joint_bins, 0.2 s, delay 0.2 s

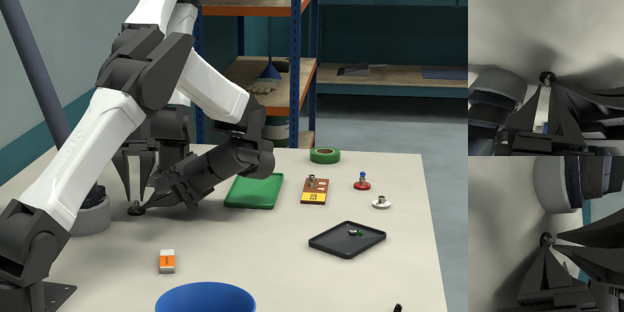R joints 66 50 76 75 36 -24, 88 72 15, -82 13 -55, -54 11 83, 0. L joints 89 -20 142 36 96 16, 68 76 33, 10 -38 -92, 95 30 -2, 19. Camera 569 -1094 517, -25 92 -31, 96 26 -1

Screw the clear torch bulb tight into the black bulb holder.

128 128 128 128 128 128 0 136 144 114 153 155 224 84
